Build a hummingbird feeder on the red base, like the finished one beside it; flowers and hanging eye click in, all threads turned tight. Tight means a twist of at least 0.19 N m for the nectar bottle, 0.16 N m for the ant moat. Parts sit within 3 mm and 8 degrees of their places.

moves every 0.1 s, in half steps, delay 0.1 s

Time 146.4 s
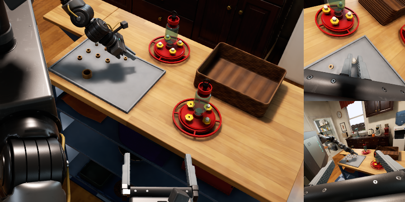C548 R518652350494507600600501506110e479692256 L503756542569571514520500402014e410663552

L593492415500548500500
L590494413500546500500
L588494413500546500500
L588496413500546500500
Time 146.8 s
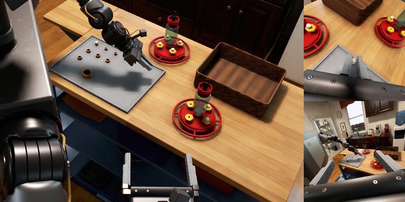C548 R518652350494508600600501506110e479692256 L518755527571571494492500400014e425664551

L590498413500546500500e605506474
L588500413500546500500e608504467
L588500413500546500500
L585502416500546502500
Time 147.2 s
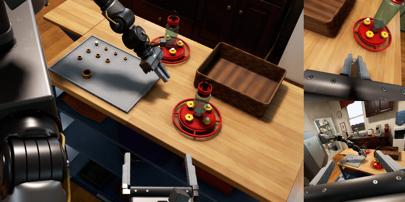C548 R518652350494508600600501506110e479692256 L538755508564570470458500409014e444666547

L578500421500542500500
L569500429500538500500
L554500446500530500500
L542498460500522500500
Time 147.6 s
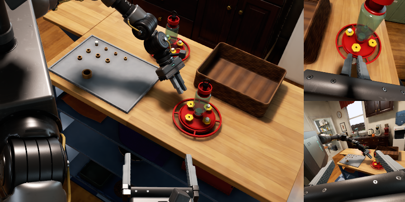C548 R518652350494507600600501506110e479692256 L552755494554571454435500424014e463667537

L523498478500512500500
hold
L500500500
hold
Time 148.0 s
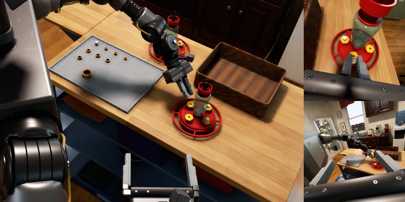C548 R518652350494507600600501506110e479692256 L557755490550571450429500429014e470667532

hold
hold
L510504490
L519508480500502500500
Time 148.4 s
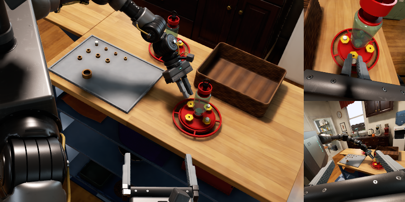C548 R518652350494507600600501506110e479692256 L557755490550571450429500429014e470668532

L521510478
L517510483
L510512490
L505512495
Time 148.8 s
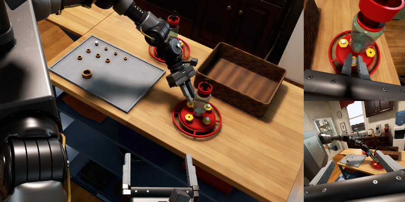C548 R518652350494507600600501506110e479692256 L560757486549571449429500430014e474669529

L500514500
L500512500
L500510500
hold
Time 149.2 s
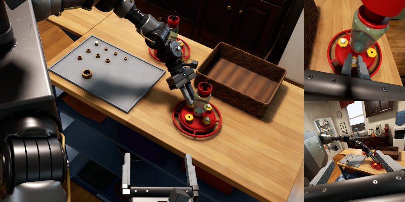C548 R518652350494507600600501506110e479692256 L561759486550571449429500430014e475671527

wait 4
L500498500
L498498500
hold
hold
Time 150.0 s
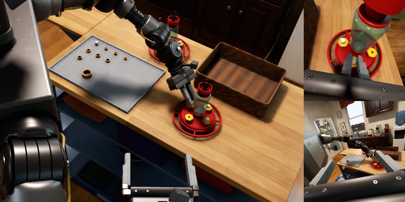C548 R518652350494507600600501506110e479692256 L561760486550571449429500430014e475672527

hold
L500504500
L500506500
L500508500
L500504500500500500510
L500502500500500500507
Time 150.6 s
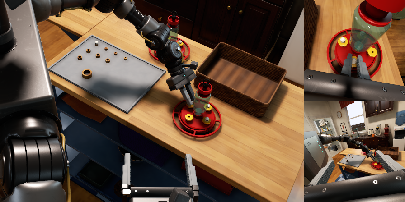C548 R518652350494507600600501506110e479692256 L561760486550571449429500430014e475672527

hold
hold
L498496502
L492476510
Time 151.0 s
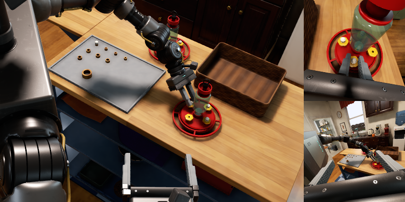C548 R518652350494507600600501506110e479692256 L561761486550571449429500430021e475673527

L479456520500498500500
L453456543500492500500
L424470566500486500503e422464566
L401486584500480500500
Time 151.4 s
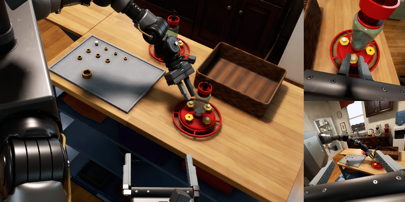C548 R518652350494507600600501506110e479692256 L557755489550571451430500429021e470668532

L392494592500478500500
L390498592500476500500
L391498594500476500500
L388498593498476500500
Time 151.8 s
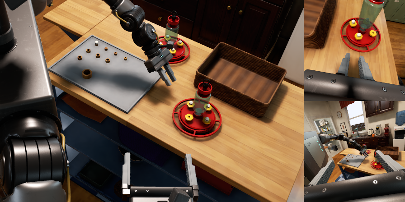C548 R518652350494507600600501506110e479692256 L537753506557571459441500419024e449663545

L388500593498476500500
L389502595500476500500e386480522
L389502595500476500503
L392504592500476500500
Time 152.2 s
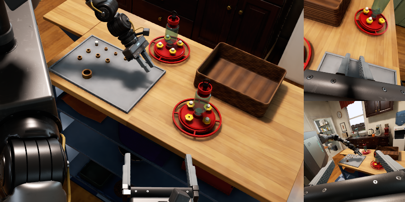C548 R518652350494507600600501506110e479692256 L515753525563571468455500411024e425660552

L388506593500476500500
L389508595500476500500
L389510595500476500500
L391512594500476500500
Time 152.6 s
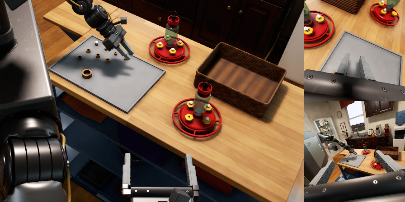C548 R518652350494507600600501506110e479692256 L494754543568571479470500405027e404657552

L390512592500476500500
L389514595500476500500
L390512592500476500500
L397512587500478500500
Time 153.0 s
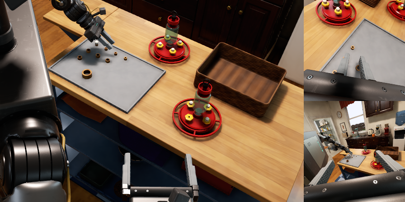C548 R518652350494507600600501506110e479692256 L472756561570571490486500401027e390655550

L408510577500480500500
L427508561500484500500
L445506548500488500500
L470504526
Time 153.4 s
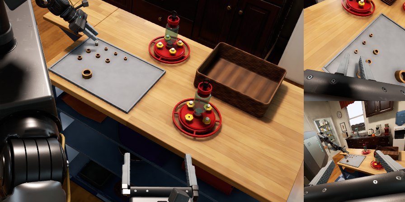C548 R518652350494507600600501506110e479692256 L454758576571571499499499400027e385654549

hold
L500500500
hold
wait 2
L513518502502498502500
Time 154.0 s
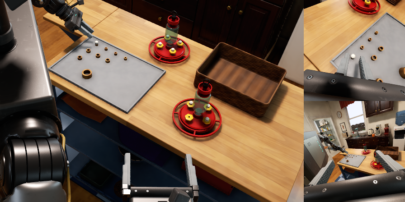C548 R518652350494507600600501506110e479692256 L450758579571571501502499400027e385654548

L525534502
L532544498
L526542499
L518534499
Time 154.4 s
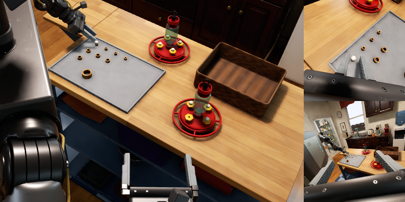C548 R518652350494507600600501506110e479692256 L454763580570571502503500400027e390658550

L508522501500500500473
L500512500
L500504500
hold
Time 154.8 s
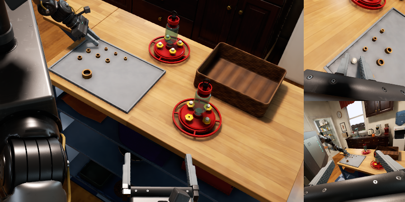C548 R518652350494508600600501506110e479692256 L456768580570571502503500400027e394663550

hold
hold
hold
hold
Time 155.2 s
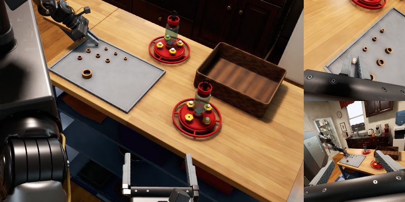C548 R518652350494507600600501506110e479692256 L457769580570571502503500400014e395663550

L500496500
L502474498
L509452492500498500500
L537450467500494500500
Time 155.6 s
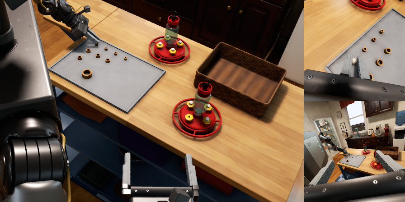C548 R518652350494508600600501506110e479692256 L457766580570571502503500400013e393662550

L569462439500492500500
L593476419500490500500
L603482413500490500500
L606486410498488500500
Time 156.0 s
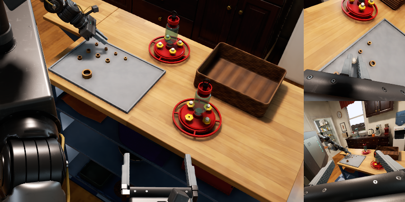C548 R518652350494507600600501506110e479692256 L470759568570571507509501400013e389656550

L604486411498488500500
L604484409500488500500
L602484407500488500500
L601486405500488500500
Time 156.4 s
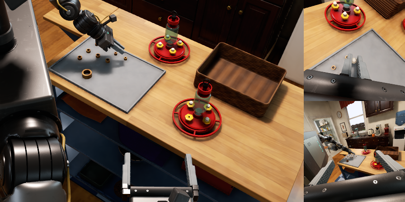C548 R518652350494508600600501506110e479692256 L490756551569571512517500401013e398659551

L599488404500486500500
L597490402500486500500
L594492398500486500500
L589496395500488500500
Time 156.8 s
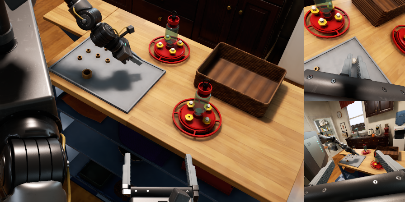C548 R518652350494508600600501506110e479692256 L509754532568571518525500403013e415666552

L587496391502488500500
L584498388502488500500
L580500387500486500500
L579504385500486500500
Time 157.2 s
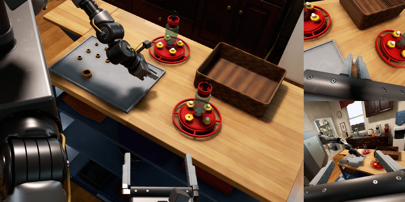C548 R518652350494508600600501506110e479692256 L526754511566571524533500406013e439674546

L577504385500486500500
L575502385500488500500
L571502386500488500500
L567504395500488500500
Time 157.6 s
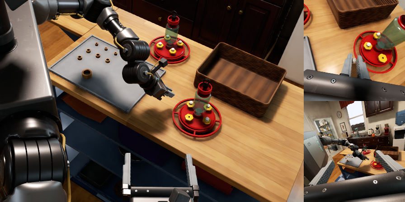C548 R518652350494508600600501506110e479692256 L541754488564571529541500409013e463686530

L559504406500490500500e568554389
L546504425500492500500e553534408
L533502445500494500500
L517500471
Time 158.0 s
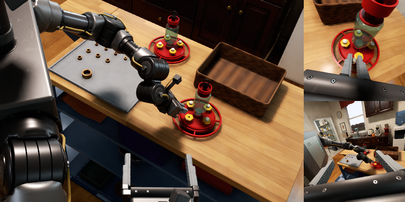C548 R518652350494507600600501506110e479692256 L552755471562571533547500412013e477697509

hold
L500500500
L500500502500500500500
hold
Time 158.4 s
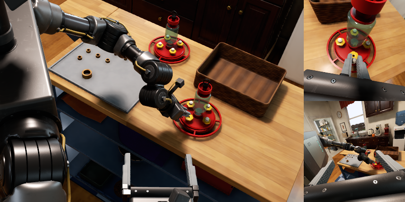C548 R518652350494507600600501506110e479692256 L553755469562571534548500412013e479699504

hold
L511504506
L522510512
L525512516
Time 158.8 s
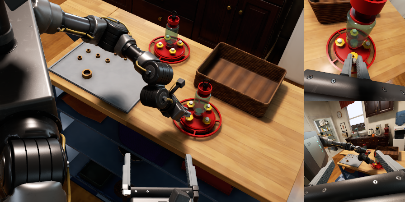C548 R518652350494507600600501506110e479692256 L555755469562571534548500412013e479698504

L520512513
L512510508
L507510503
L502512502
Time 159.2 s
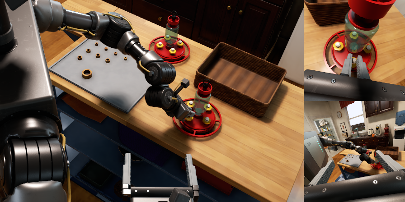C548 R518652350494507600600501506110e479692256 L558758471562571534548500412013e482694505

L500512500
L500508500
hold
hold
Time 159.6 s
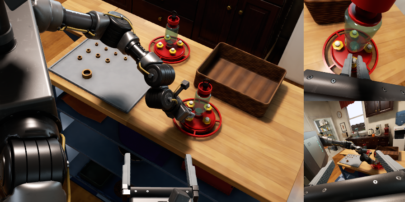C548 R518652350494507600600501506110e479692256 L559760471562571534548500412013e482693505

hold
L498504500
L498508500
L500508500
L500504500500500500510
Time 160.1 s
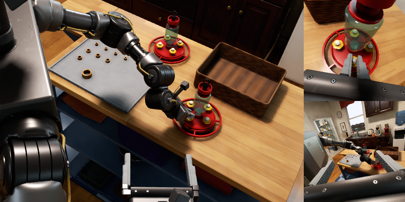C548 R518652350494507600600501506110e479692256 L558760471562571534548500412013e482693505

L500502500500500500508
hold
hold
L498496498
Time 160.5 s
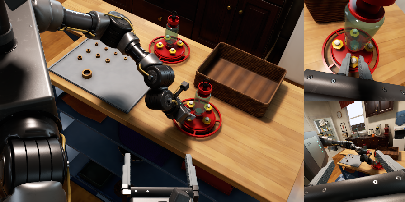C548 R518652350494507600600501506110e479692256 L558761471562571534548500412021e482693505

L489476494
L481452485500500500526
L485434460
L489430439500500500540
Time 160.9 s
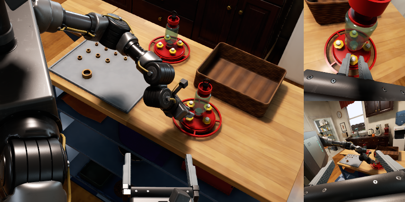C548 R518652350494507600600501506110e479692256 L556755469562571534548500412021e481695505

L482442444500500500540e460616389
L466460469502500500529e426628391
L450472494e408618404
L445472501502498500510e416588423
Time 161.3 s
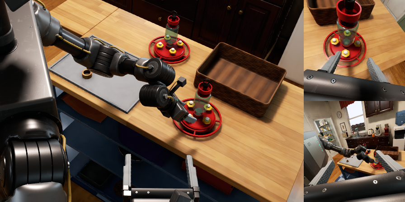C548 R519652350494507600600501506110e479692256 L552745460562571533547500412070e474714488

L440474504e421568443
L442476504e429550464
L458484503e450530482
Le477512496
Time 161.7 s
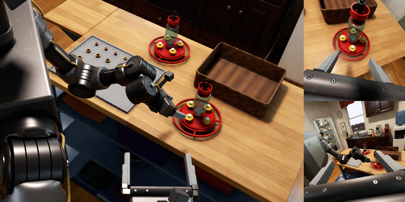C548 R518652350494507600600501506110e479692256 L541740461562571534548500412080e458729475

L496498501
hold
hold
hold
